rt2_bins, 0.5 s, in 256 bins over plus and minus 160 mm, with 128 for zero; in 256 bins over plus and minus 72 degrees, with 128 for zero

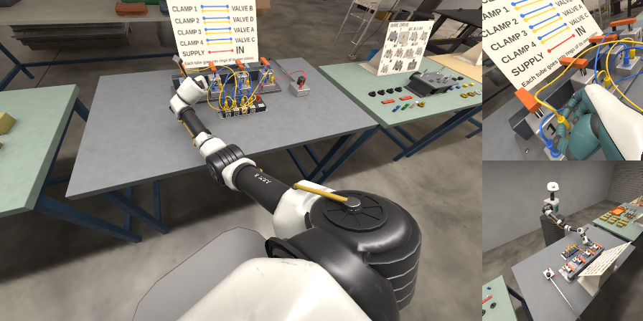R 804 -304 78, 82 17 -55, 20 -98 0, 2, tips 18 34 106, 18 57 108, 7 45 62, -11 43 55, -22 42 51. Base. Camera 103 -49 503, 43 -38 -82, -59 -80 6

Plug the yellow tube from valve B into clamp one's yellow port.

0 128 128 128 128 128 128 255 127 126 130 127 130 130 128 128 128 128 128 128 128 128 129 128 128 128
